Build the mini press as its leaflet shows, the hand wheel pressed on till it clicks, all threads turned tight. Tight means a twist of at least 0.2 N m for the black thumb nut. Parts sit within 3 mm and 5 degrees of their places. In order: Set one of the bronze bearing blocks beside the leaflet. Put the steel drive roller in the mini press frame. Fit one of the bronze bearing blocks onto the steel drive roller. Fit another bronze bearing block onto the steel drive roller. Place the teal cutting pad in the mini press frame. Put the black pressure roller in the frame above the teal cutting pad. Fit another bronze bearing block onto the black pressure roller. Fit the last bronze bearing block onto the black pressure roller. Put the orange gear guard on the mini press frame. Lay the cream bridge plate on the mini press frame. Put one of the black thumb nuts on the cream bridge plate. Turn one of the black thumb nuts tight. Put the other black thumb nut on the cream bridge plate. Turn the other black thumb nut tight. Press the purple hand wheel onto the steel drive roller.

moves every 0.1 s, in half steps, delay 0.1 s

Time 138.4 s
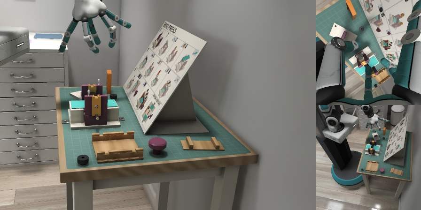C520 R459547519532593518543503410066t500459646i612464630m524533646r476533647l387463629e372425467

R515514591498488514500
R513522579489490528500
R512528564485490535500
R510530552483492537500
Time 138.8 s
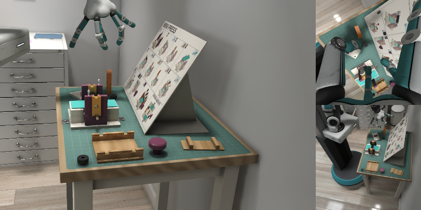C520 R462550538518597515549505413066t500459646i612464630m524533646r476533647l387463629e390428480

R511534542481494537500
R509542538481494537500
R507552532485494531500
R505560524487494526500
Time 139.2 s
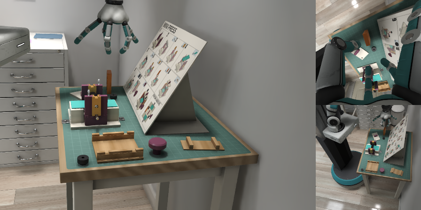C520 R463559547490600500552506415066t500459646i612464630m524533646r476533647l387463629e408437496

R502554512491496516500
R498544504498498506500
R498524498
R498508498500500500500
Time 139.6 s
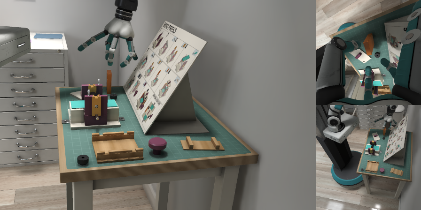C520 R463570550480598495554506416066t500459646i612464630m524533646r476533647l387463629e416444502

hold
R498498498
R498496498502500498500t500501500i501500499m499499500r501499500
R498488498502502490500t500503500m499498500r501498500l500500501
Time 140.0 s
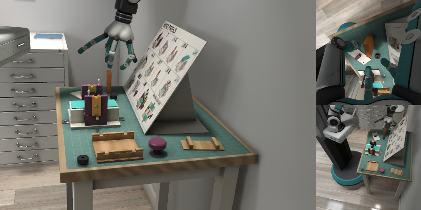C520 R463571550480598494554506416066t500459646i612464630m524533646r476533647l387463629e416444502

R496478498503504482500t500501500m500499500r500499500
R492478498505506474500i502499498
R492486496507506468500i503499497
R494494496507506466500t500499500
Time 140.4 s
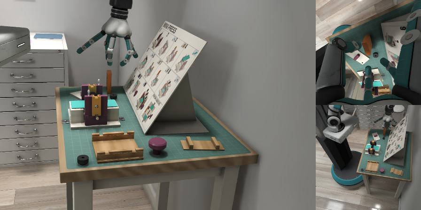C520 R463568550495600498551501414063t500461646i611464631m524532646r476532646l387463629e407438498

R496500498507506468500i501500499
R496508498505506476500i501500499
R496514498505504484500
R498512498i502499498
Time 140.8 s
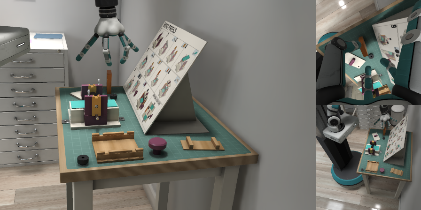C520 R463569549515599503547495412064t500460646i611464631m524532646r476532646l388463630e402435496

hold
R498498498
hold
hold
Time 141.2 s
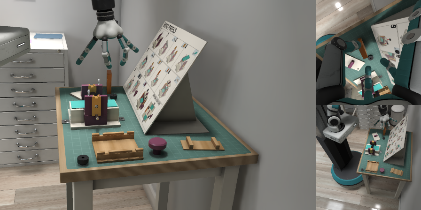C520 R463570549517599504547495412064t500460646i613463629m524532646r476532646l388463630e402435496

hold
R498514498500498500500
R498528498500496500500
R498534498
R500532498500498498500
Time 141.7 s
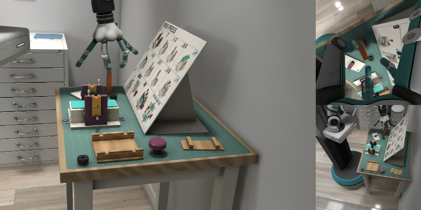C520 R463574550517599504548495413064t500460646i613463629m524532646r476532646l388463630e405437499

R498528498
R498520498500500500500
R498510498
hold
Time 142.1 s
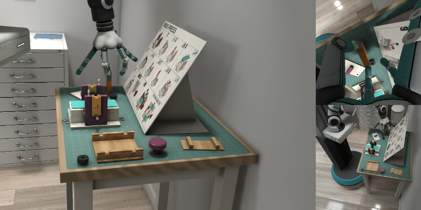C520 R463580549517599503549495413064t500460646i613463629m524532646r476532646l388463630e407439501

hold
Rt500501500m499499500r501499500
Rt500505500m497496500r503496500
Rt500508500m495494500r505493500
Rt500507500r504495500
Rt500503499i499500501m498498499r502497499l501500501
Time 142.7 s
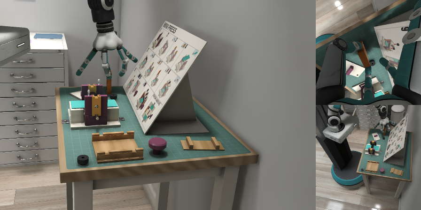C520 R463580549517599503549495413053t500466647i613463629m521528646r479528647l388463630e407439501

Rt500501500i500501500m499500500r501500500l500500499
Rm498498500
Rt500499500i501500499
Rt500499500m498496500
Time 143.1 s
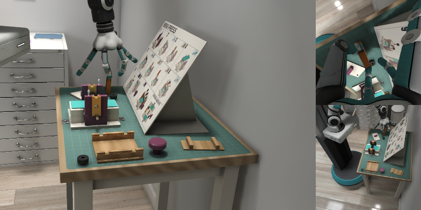C520 R463580549517599503549495413050t500467647i611465631m519526646r481527647l390464632e407439501

Rt500504499i502499498m500499499r502497499l497499497
Rt500508498i499500501m498497498r503495498l499500499
Rt500510497i495501504m497496498r505493497l502501502
Rt500507497i493502506l505502504
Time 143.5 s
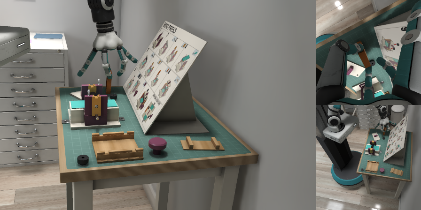C520 R463580549517599503549495413045t500470646i610464632m517523645r481527646l392465634e407439501

Rt500507498i493502506m498497499r505491497l505502504
Ri494502505l505501504
Rr504490497l505502504
Ri497501502m499499500l504501503
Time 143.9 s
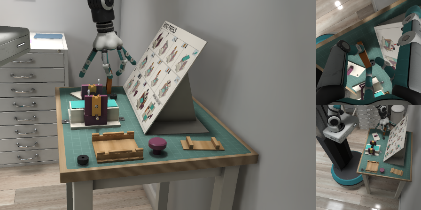C520 R463580549517599503549495413042t500471646i603467638m515520644r482527646l397467638e407439501

R498496498
R494480498
R490464498t500507497i497501502r504490497
R480468505
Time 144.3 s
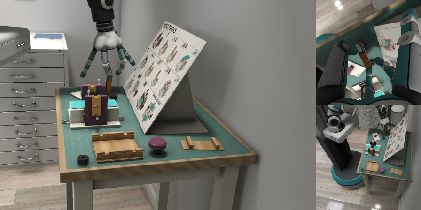C520 R463577549517598504549495413041t500471646i600467640m514519644r482527647l401468641e405437499

R472484511
R480504509
R492518502
R498516498
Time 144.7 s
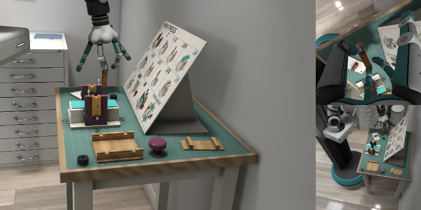C520 R458576551517598503549495413041t500471646i597468642m514519644r482527647l401468641e403437500

hold
R500498498
hold
R498498498500500498500t500506498i499500500r503490497
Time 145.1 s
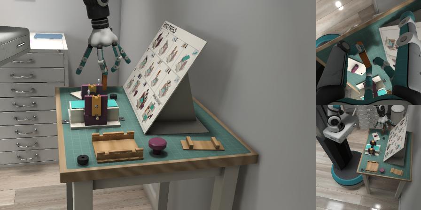C520 R459577551517599503549495413041t500471646i597468642m514519644r482527647l401468641e404437501

R496502500498502494500t500504499m501502501r502492498l499500499
R494506502498504490500t500503499m502503501r501493498l498499499
R494508502500502492500t500502499l497499497
R496506500i501500499m502502501r502495498l495498496
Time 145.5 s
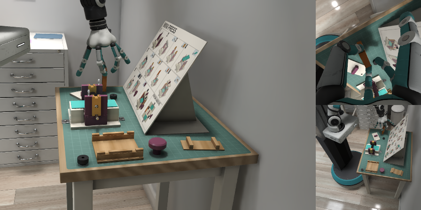C520 R458579552522598503547492412044t500470647i596469642m515521645r481527647l401468640e403437502

R498504498500500498500t500502499i503499498m502502501l495498496
R500502498i505499497l499500499
Ri506498496r501496499l500500499
Ri505498496l499500499
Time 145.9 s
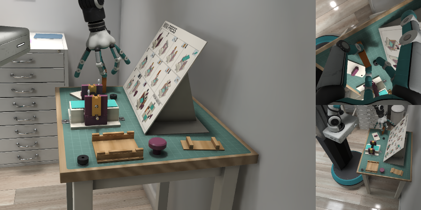C520 R458580552523597502547491412045t500469647i600467639m517523646r481526647l398467638e403438502

Ri505498497l497499498
Ri504499497
Rt500502500r502497499l498499498
Ri503499497
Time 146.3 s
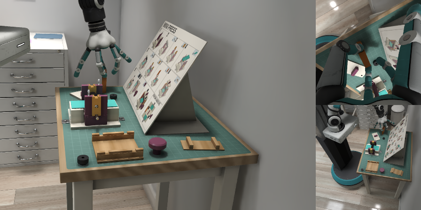C520 R458580552523597502547491412046t500469647i604466637m517523646r481526647l395466636e403438502

Ri504499497r501498499
Rt500501500i504499497r500499500l499500500
Rt500500499i501499499r499500500l500500501
Rt500499499m501501500r499500500
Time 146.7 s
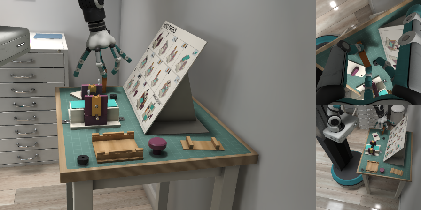C520 R458580552523597503547491412046t500468647i606466635m517523646r481527647l393465635e403438502

Rr499501500
Rt500498500m501502500l501500500
Rt500497500m502503500r498503500l499500499
Rt500493500i503500498m504506500r497505499l498499498
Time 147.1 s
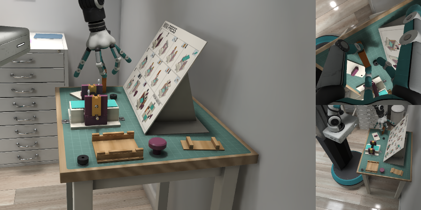C520 R458580552523597502547491412050t500466647i605465636m518525646r479528647l395466636e403438502

Ri505499496m505507500l495499496
Ri506498495m504506501l495498495
Ri505498496r499501500l495499496
Rl496499497
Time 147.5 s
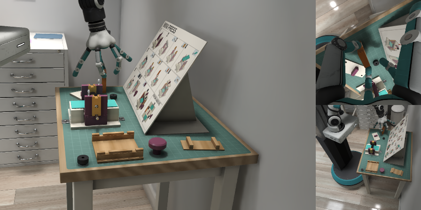C520 R458580552523597502547491412063t500460646i610464632m523532646r477532646l390464631e403438502

Ri502499498
hold
Ri501500499
Rl499500499
hold
R498496500t500499500m501501500r499501500l498499498
R494480498
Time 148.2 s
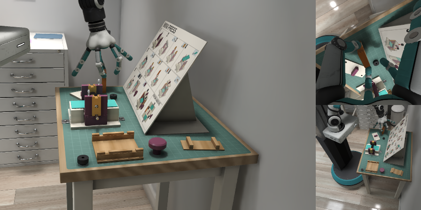C520 R458580552523597502547491412063t500460646i612463630m523532647r477532647l389464631e403438502

R490462498500500502500
R494458496500502510500l499500499
R502464498497502520500
R508474498497504528500
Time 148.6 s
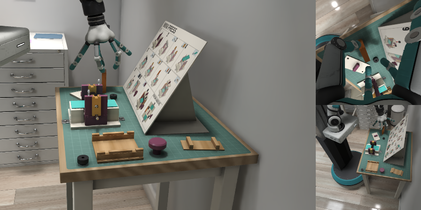C520 R457573551518598502546493412066t500459646i612463629m524533647r476533647l387463629e401435498

R508486498497504536500
R508500498499504540500
R510516498497504538500
R508532498497504530500
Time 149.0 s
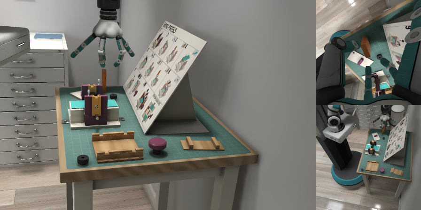C520 R458571551492600499545503411066t500459646i612463629m524533647r476533647l387464629e411440501

R504542498499502520500
R500538498
R498528498500500502500
R496514498
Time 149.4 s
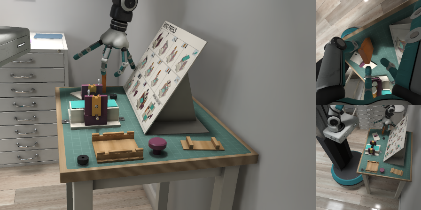C520 R459579551479598498543507410066t500459646i612463629m524533647r476533647l387464629e418446505

hold
hold
R498498498
Rt500501500m499498500r501498500
Rt500505500m497496500r503496500
